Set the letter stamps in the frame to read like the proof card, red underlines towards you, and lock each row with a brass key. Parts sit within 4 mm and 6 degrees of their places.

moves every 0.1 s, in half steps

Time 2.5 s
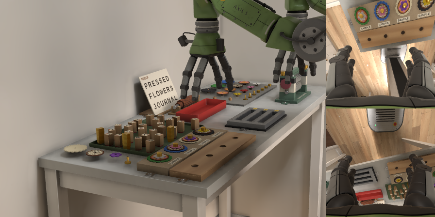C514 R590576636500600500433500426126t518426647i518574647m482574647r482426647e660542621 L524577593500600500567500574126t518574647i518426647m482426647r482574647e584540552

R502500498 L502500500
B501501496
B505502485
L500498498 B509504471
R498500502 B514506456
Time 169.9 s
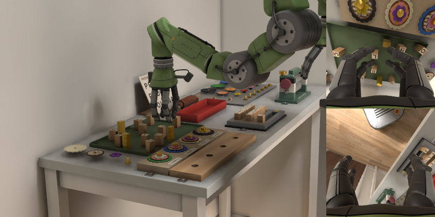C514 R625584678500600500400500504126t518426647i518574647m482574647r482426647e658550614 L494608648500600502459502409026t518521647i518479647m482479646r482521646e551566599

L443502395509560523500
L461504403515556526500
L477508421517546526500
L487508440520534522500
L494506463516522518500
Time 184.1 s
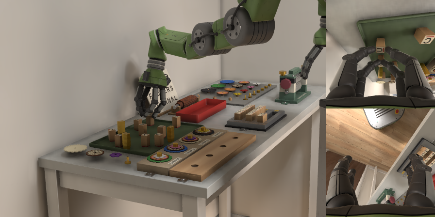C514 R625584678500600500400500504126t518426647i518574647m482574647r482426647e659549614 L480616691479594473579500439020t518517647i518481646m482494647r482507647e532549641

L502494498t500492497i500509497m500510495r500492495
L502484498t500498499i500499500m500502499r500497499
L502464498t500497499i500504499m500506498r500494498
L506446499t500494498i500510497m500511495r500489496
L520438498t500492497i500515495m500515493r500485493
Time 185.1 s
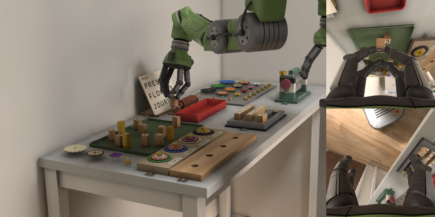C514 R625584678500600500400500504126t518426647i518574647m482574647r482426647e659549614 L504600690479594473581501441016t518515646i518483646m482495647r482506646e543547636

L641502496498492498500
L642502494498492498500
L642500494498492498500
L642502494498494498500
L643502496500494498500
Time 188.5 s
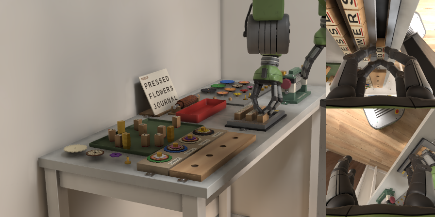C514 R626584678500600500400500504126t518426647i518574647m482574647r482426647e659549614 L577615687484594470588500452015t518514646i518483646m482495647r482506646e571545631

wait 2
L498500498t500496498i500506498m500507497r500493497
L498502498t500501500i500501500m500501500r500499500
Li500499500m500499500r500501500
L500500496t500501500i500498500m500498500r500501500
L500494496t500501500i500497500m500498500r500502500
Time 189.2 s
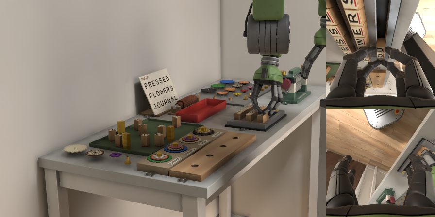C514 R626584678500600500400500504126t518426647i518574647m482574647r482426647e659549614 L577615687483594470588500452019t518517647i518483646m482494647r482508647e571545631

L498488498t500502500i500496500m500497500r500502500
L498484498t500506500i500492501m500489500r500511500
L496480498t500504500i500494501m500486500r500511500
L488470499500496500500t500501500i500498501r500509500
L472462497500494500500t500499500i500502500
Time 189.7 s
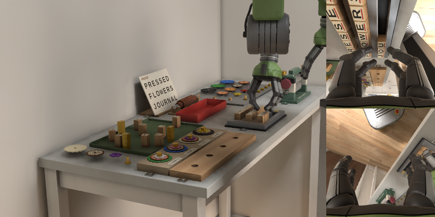C514 R626584678500600500400500504126t518426647i518574647m482574647r482426647e659549614 L576611687484594470588500453031t518522647i518475647m482481647r482519647e570543630

L446470494500490500500i500503500
L420484493500486500500i500503500e469500492
L394492490500480500500e459506491
L379496484500478500500e455506491
L370498479500478502500e453508491
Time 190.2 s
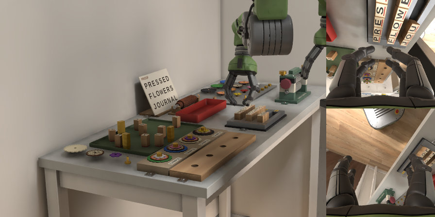C514 R626584678500600500400500504126t518426647i518574647m482574647r482426647e659549614 L554607685489594468594500466026t518521647i518479647m482479647r482521647e561542628

L366500475500478502500e453510493
L365500469500478502500e451510492
L363498462500478502500e449508492
L364498456500478502500e449508492
L369498451500478502500e446506494
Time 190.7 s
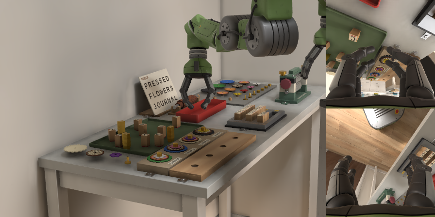C514 R625584678500600500400500504126t518426647i518574647m482574647r482426647e659550614 L521607678495594467599499484026t518521647i518479647m482479647r482521647e548544626

L371500445500478502500e446506494
L374498443500478502500e444504494
L378498442500478502500e442504495
L382498440500478502500
L388500439500478502500
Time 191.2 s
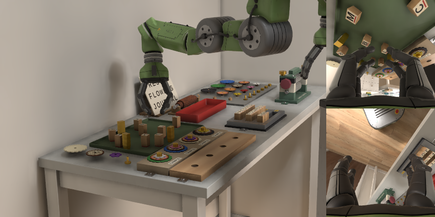C514 R625584678500600500400500504126t518426647i518574647m482574647r482426647e659550614 L485607662503594466600499507026t518521647i518479647m482479647r482521647e532544624

L394502438500478502500
L402504441502480502500
L412508444500482504500
L429510456500484504500
L449510468500488502500
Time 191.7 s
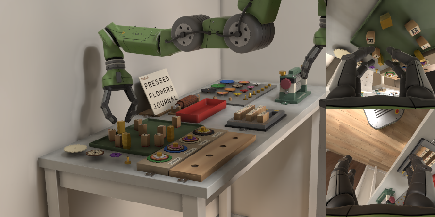C514 R625584678500600500400500504126t518426647i518574647m482574647r482426647e659550614 L460609648509594467597500525026t518521647i518479647m482479647r482521647e516542623

L472506483500492502500
L487502490
hold
hold
hold
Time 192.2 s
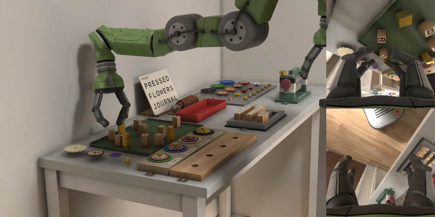C514 R625584678500600500400500504126t518426647i518574647m482574647r482426647e659550614 L456610645510594467596500528026t518521647i518479647m482479647r482521647e513542622

hold
hold
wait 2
L506498501
hold
hold
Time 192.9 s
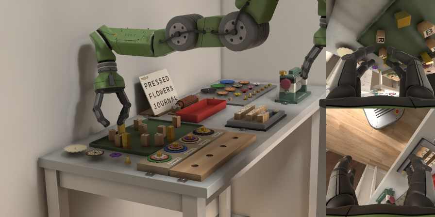C514 R625584678500600500400500504126t518426647i518574647m482574647r482426647e659550614 L456610646509594467596500528026t518521647i518479647m482479647r482521647e513542622

hold
L500500504
L499502508
L501510508
L501518506
L502520504
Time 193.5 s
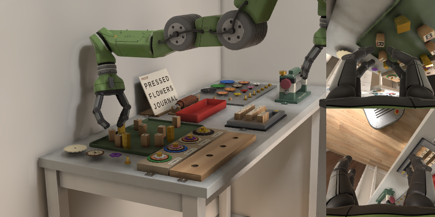C514 R625584678500600500400500504126t518426647i518574647m482574647r482426647e659550614 L456613647510594467596500528026t518521647i518479647m482479647r482521647e512542624

L502520502t500497500i500504500m500504500r500496500
L502514500t500494500i500506500m500506500r500494500
L502506500i500506500m500506500
L502500498t500494500i500506500m500506500r500494500
Lt500500499i500501499m500506499r500494499
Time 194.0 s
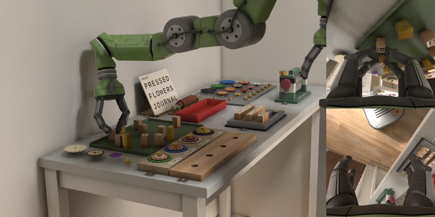C514 R625584678500600500400500504126t518426647i518574647m482574647r482426647e659550614 L456616648510594467596500528017t518516647i518483648m482485647r482515647e512543624

Lt500500499m500506499r500494499
Lm500506500r500494500
Lm500505500
Lm500505500r500495500
Lt500498499i500504499m500503499r500498499
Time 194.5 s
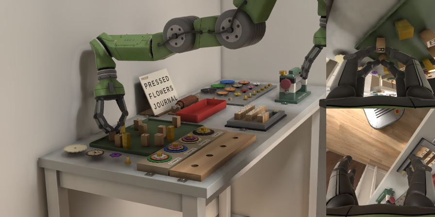C514 R625584678500600500400500504126t518426647i518574647m482574647r482426647e659550614 L456616648510594467596500528019t518517647i518483647m482493647r482507647e512543624

Lt500494498i500509497m500507496r500493496
Lt500491497i500514495m500511494r500489494
L502492498t500490497m500511494r500488494
L502484498i500513495m500511495
L504466498e504494498
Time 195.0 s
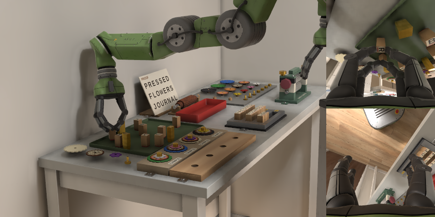C514 R625584678500600500400500504126t518426647i518574647m482574647r482426647e659550614 L456615648509594467596500528016t518515646i518484646m482494646r482506646e512543624

L506448501500502500500e506488497
L516440504500512500500
L527442507500524500500
L549458516500544500500
L566474524500562500500
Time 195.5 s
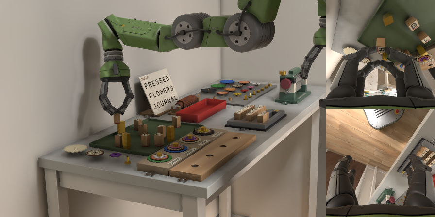C514 R625584678500600500400500504126t518426647i518574647m482574647r482426647e659550614 L461602650503594467599501511015t518515647i518484646m482494646r482506646e520542622

L583490532498578498500
Re500498500 L592498537498588498500e589554476
L596500539498592500500e588558470
L598500539500594500500e583552463
L600500541500594498500e573544460
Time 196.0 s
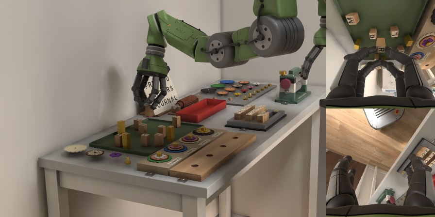C514 R625584678500600500400500504126t518426647i518574647m482574647r482426647e659550614 L483600660478594474578501437015t518515647i518484646m482494646r482506646e543555615

L600500543498594498500
L600502543498592498500
L602502546500592498500
L604502546500594498500
L604502546500594500500
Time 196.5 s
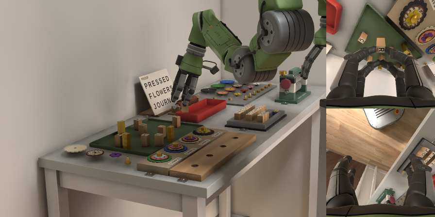C514 R625584678500600500400500504126t518426647i518574647m482574647r482426647e658550614 L510600672466594499504500400015t518515647i518484646m482494646r482506646e557563603

L606502544500594498500
L608502544500592498500
L610502545500594498500
L610500545500594498500
L612500543500594498500
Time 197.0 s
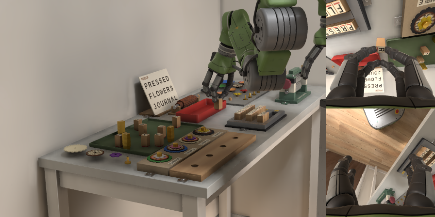C514 R626584678500600500400500504126t518426647i518574647m482574647r482426647e658550614 L538600684476594524427500431015t518515647i518484646m482494646r482506646e561567597

L612502543500594498500e505516511
L612504541500594498500
L612506541500594498500
L610512539500590498500
L603516534500586498500
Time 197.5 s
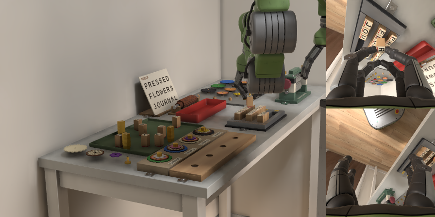C514 R626584678500600500400500504126t518426647i518574647m482574647r482426647e658550614 L568602695502594533400499508015t518515647i518484646m482494646r482506646e563570602

L584518526500570498500
L562518519500552498500
L539514510500532498500
L520506504500516498500
hold
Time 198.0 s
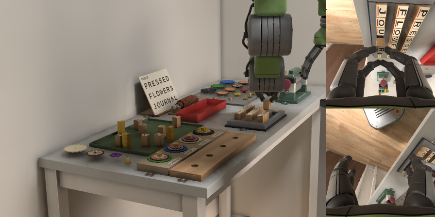C514 R626584678500600500400500504126t518426647i518574647m482574647r482426647e658550614 L583606699516594529412500548015t518515647i518484646m482494646r482506646e564570608

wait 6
L498500498
hold
hold
hold
L500506498500502500500
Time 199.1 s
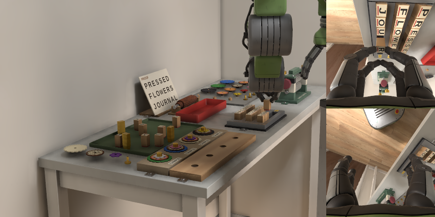C514 R626584678500600500400500504126t518426647i518574647m482574647r482426647e658550614 L583606699516594529413500549015t518515647i518484646m482494646r482506646e564570608

L502516500
L502524500
L500526498
L500528498
L500524498
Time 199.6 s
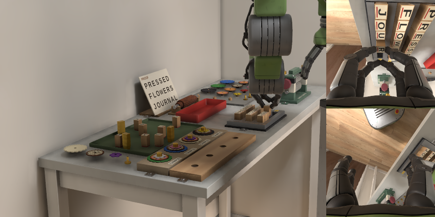C514 R626584678500600500400500504126t518426647i518574647m482574647r482426647e658550614 L583612699517594529413500549015t518515647i518484646m482494646r482506646e564572607

L500520496
L499514494
L497508492
L499504494
hold
